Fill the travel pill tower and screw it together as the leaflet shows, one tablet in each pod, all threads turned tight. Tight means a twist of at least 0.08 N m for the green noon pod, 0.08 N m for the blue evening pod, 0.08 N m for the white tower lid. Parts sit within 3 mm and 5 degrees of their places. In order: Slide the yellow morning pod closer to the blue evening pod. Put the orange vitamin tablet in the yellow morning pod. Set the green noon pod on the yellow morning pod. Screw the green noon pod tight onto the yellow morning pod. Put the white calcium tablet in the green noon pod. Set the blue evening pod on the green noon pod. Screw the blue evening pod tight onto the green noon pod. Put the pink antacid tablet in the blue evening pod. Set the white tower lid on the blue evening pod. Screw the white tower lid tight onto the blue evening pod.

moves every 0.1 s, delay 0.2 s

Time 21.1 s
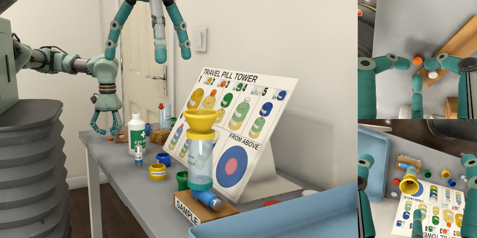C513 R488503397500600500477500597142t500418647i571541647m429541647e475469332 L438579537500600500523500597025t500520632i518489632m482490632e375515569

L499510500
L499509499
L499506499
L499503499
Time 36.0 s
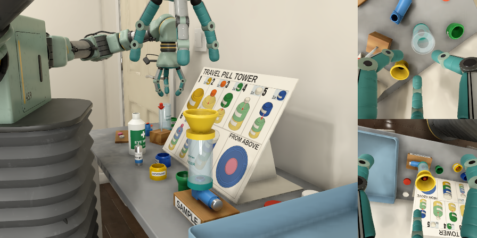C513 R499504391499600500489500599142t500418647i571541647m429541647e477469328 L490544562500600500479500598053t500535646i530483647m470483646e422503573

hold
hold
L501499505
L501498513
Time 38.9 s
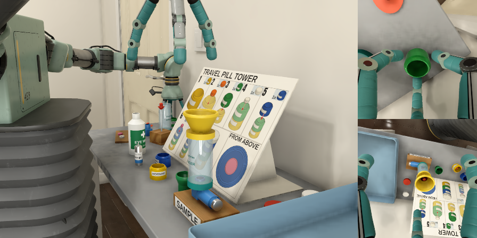C513 R498503391500600500489500599142t500418647i571541647m429541647e477469328 L493578592500600500479500598053t500535646i530483647m470483646e425515571

hold
Lt500495500i495503500m504502500
Lt500495500i495503500m504503500
Lt500495500i495503500m504503500
Lt500501500i499500500m501501500
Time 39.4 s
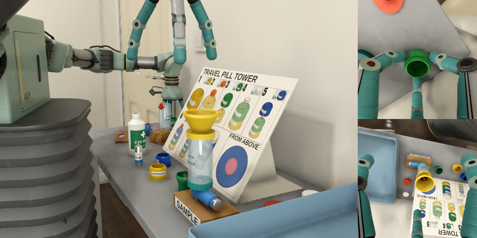C513 R498503391500600500489500599142t500418647i571541647m429541647e477469328 L493578592500600500479500598043t500530646i525486647m474485646e425515571

Lt500492497i488507495m511506496
Lt500482492i478513488m521512489
Lt500475489i470517482m529516483
Li472517483
Lm527516485
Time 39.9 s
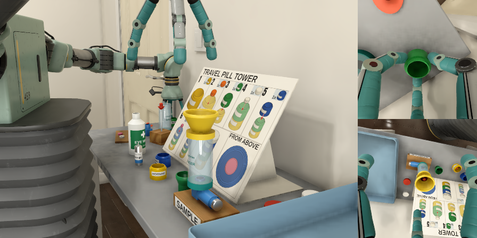C513 R498503391500600500489500599142t500418647i571541647m429541647e477469328 L493578592500600500479500598038t500527646i522487646m476486646e425515571

Lt500478490i472517483
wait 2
L499494499
L499488499
L499475499
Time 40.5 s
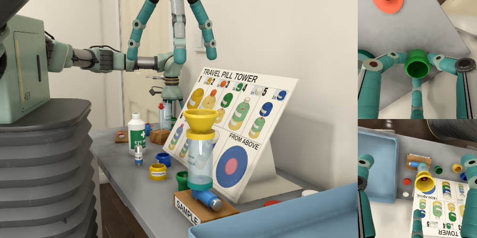C513 R498503391500600500489500599142t500418647i571541647m429541647e477469328 L493578592500600500479500598037t500527646i523487646m477486646e425515571

L499461499
L499443499500499500500
L499430498500498500500
L499423495
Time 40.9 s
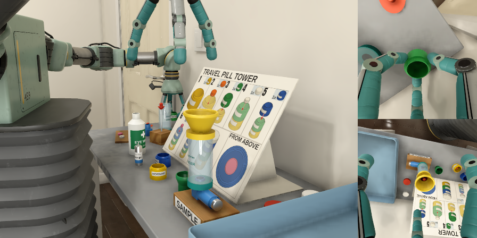C513 R498503391500600500489500599142t500418647i571541647m429541647e477469328 L493568592500600500479500598037t500527646i523487646m477486646e424510572

L499423490500498500500
L498434478500498500500
L498448464500497500500
L497467446e496485500
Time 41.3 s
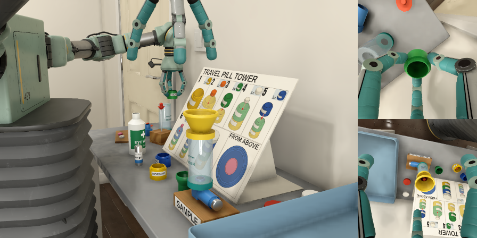C513 R498503391500600500489500599142t500418647i571541647m429541647e477469328 L493541588500600500476500597037t500527646i523487646m477486646e426500572

L496481431500498500500
L495491420500498500500
L494497416m526518485
L495499414499498501500
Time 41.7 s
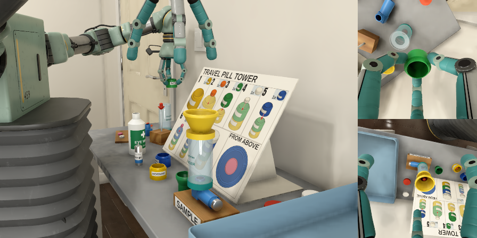C513 R498503391500600500489500599142t500418647i571541647m429541647e477468328 L492535569501600501474499597037t500527646i523487646m477486646e424497572

L495499413499498501500
L495499413499497500500
L495499413
L495499413499498500500e543502480
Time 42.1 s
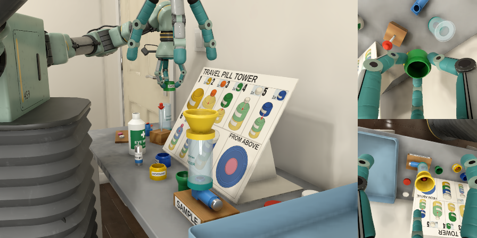C513 R498503391500600500489500599142t500418647i571541647m429541647e477468328 L491535541500600501472499596037t500527646i522487646m476487646e430499570

L495499414499498500500
L495502415499498501500
L495505416499497500500
L495514419t500477489i473518483m527516484e554511460
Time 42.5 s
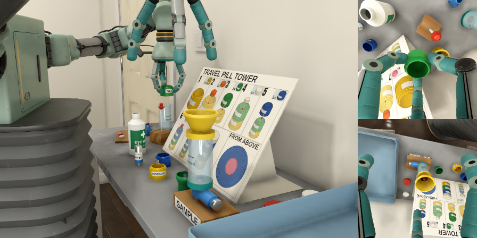C513 R498503391500600500489500599142t500418647i571541647m429541647e477469328 L489535510500600501469499595037t500527646i522487646m476487646e445499562

L495523422499498500500
L495534427499498500500
L495543430499498500500
L496548432499497500500
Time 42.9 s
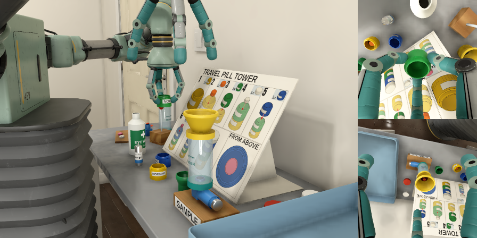C513 R498503390500600500489500599142t500418647i571541647m429541647e477468328 L488542487500600501467499594037t500527646i522487646m477486646e463504548

L496549433
L496546438499498500500
L496541445500498500500
L496531459
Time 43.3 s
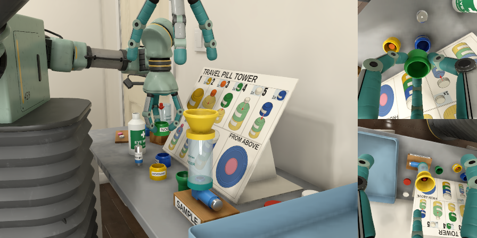C513 R498504390500600500489500599142t500418647i571541647m429541647e477468328 L487558465500600501465499594037t500527646i523487646m477486646e475518531

L497521472
L498511485
hold
hold
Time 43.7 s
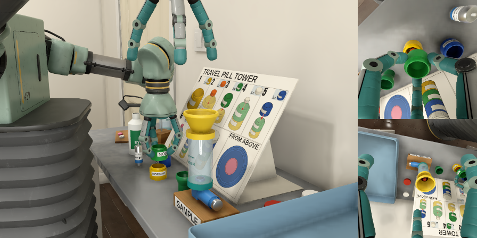C513 R498504390500600500489500599142t500418647i571541647m429541647e477468328 L486567453500600501463499593037t500527646i523487646m477486646e479525520

hold
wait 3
L499499502
L499499503
hold
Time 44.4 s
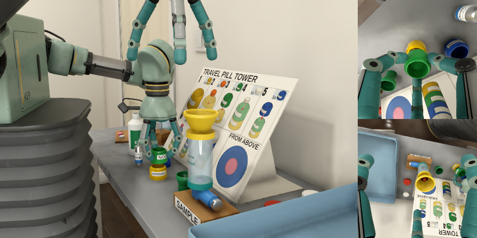C513 R498503390500600500489500599142t500418647i571541647m429541647e477469328 L486568453500600501463499593037t500527646i523487646m477486646e479525520

hold
Lm526518485
hold
hold
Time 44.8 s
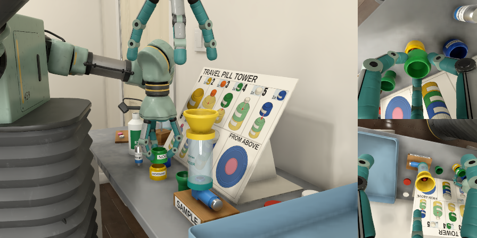C513 R498503390500600500489500599142t500418647i571541647m429541647e477469328 L486568453500600501463499593037t500527646i523487646m477486646e479525520

L498502498
L497506496
L497508496
L498507498
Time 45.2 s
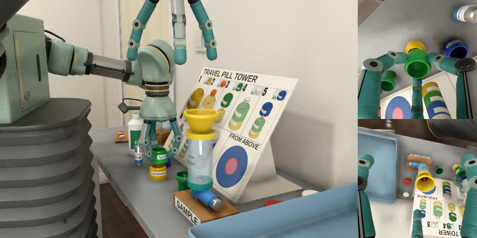C513 R498503390500600500489500599142t500418647i571541647m429541647e477468328 L486569453500600501463499593037t500527646i522487646m476486646e479526520

L499506500
L499505501500504500500
L499505501500525500500
L499505501500549500500
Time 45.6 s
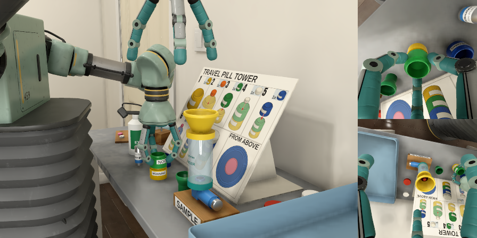C513 R498503390500600500489500599142t500418647i571541647m429541647e477468328 L486571452500600501464499593037t500527646i522487646m476486646e479527519

L499505501500567500500
L499505501499575500500
L499505501499578500500
L499505501500579500500
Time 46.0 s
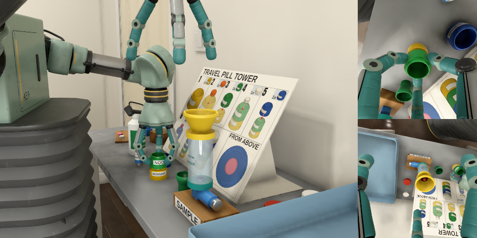C513 R498503390500600500489500599142t500418647i571541647m429541647e477469328 L486571452501600500536499593037t500527646i522487646m476487645e479521521

L499505501500580500500
L499505500500580500500
L499505500500579501500
L499505500500579501500i474518484m527515485
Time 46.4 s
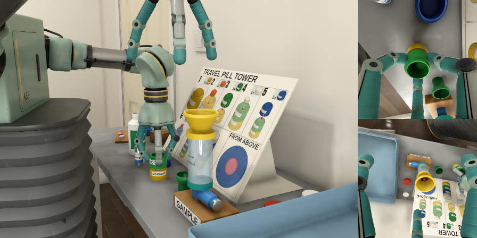C513 R498503390500600500489500599142t500418647i571541647m429541647e477469328 L486571452501600500596499530037t500527646i522487646m476487645e480512522

L498505500500579500500
L498505500500580500500e501482498
L498504501500580500500e501482496
L498504501500580501500e501483495
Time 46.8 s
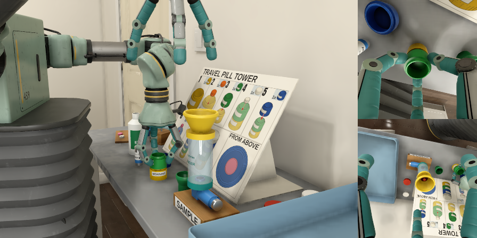C513 R498503390500600500489500599142t500418647i571541647m429541647e477469328 L486571452501600499589499454037t500527646i523487646m477486645e481504522

L498504501500579501500
L498505500500579500500
L498504500500579500500m525517486
L498504501500580500500
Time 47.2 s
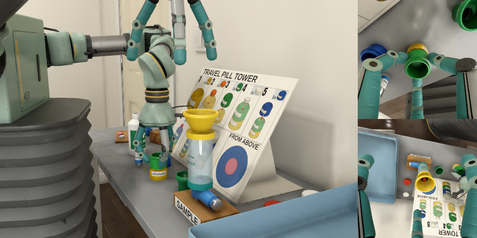C513 R498504390500600500489500599142t500418647i571541647m429541647e477469328 L486571452500600499519499402037t500527646i523487646m477486645e481497521

L498504501501580501500
L498504501501580500500
L498504501501579500500
L498504501500579500500
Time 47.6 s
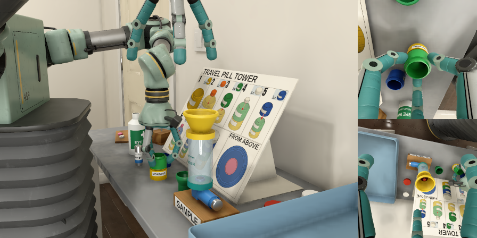C513 R498503390500600500489500599142t500418647i571541647m429541647e477469328 L486571452500600500435500424037t500527646i523487646m477486645e481489518

L498504501500579501500
L498504501500580501500
L498504501501580500500
L498504501501576500500
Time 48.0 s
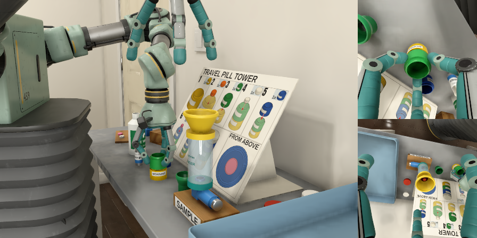C513 R498503390500600500489500599142t500418647i571541647m429541647e477469328 L486572452500600500400500503037t500527646i523487646m477487645e481484516

L498502501500555500500
L498501501t500482493i479514489m520513490
L498500501t500494498i493505497m507505497
Lt500501500i501500500m499500500
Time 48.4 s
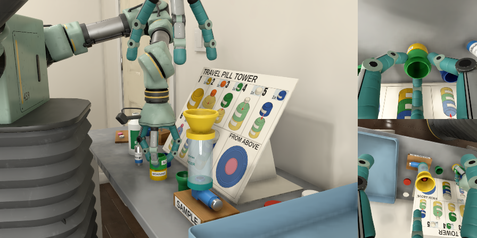C513 R498503390500600500489500599142t500418647i571541647m429541647e477469328 L486572452500600500424500565037t500527646i523487646m477487645e480479514

Lt500502500i502499500m499499500
Lt500503500i502499500m498499500
Lt500504500i503498500m497498500
Lt500505500i505497500m496498500
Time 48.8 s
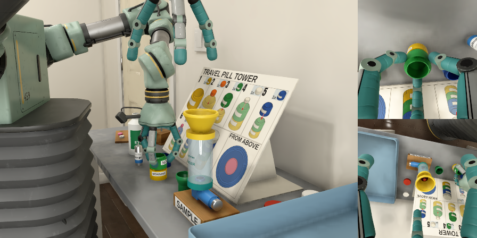C513 R498504390500600500489500599142t500418647i571541647m429541647e477469328 L486572452500600500426500567043t500530646i525486646m474485646e480479514

Lt500503501m496498501
L499499501500496500500
L499498501500476500500
L499498501500452500500
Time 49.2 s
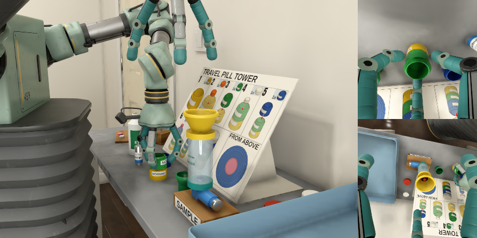C513 R498503390500600500489500599142t500418647i571541647m429541647e477469328 L486572452500600500424500565052t500534647i530483646m470483646e480479514

L499497501500433500500t500501500
L499496501500425500500
L499496501500422500500
L499497500500421500500
